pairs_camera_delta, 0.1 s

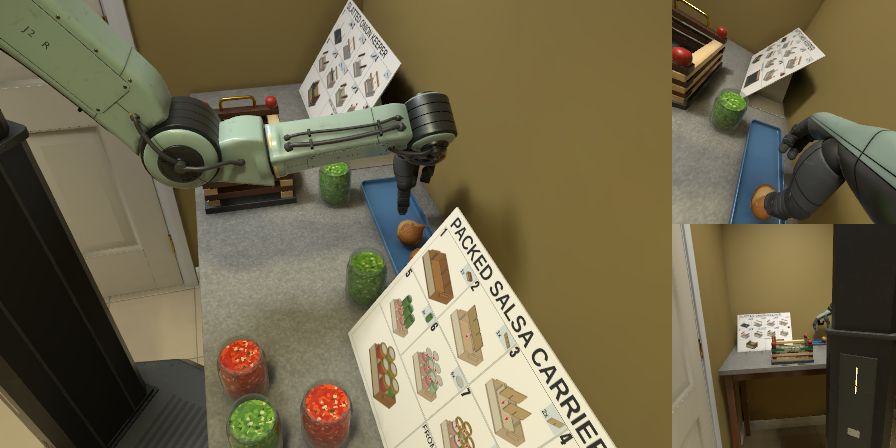R 134 -62 940, -2 73 68, 20 -67 72, 65, tips 19 14 148, 31 98 150, 9 98 150, -14 48 79. Base. Camera 711, 2 -73 -68

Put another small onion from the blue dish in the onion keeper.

position x=+14 y=+28 z=+0 rotation rx=-0.5 ry=+2.7 rz=+2.9 grip=+1 thumb thumb_x=+0 thumb_y=+0 thumb_z=+0 index index_x=+0 index_y=+0 index_z=+0 middle middle_x=+0 middle_y=+0 middle_z=+0 ring ring_x=+0 ring_y=+0 ring_z=-1 | base forward=+0 left=+0 turn_left=+0.0
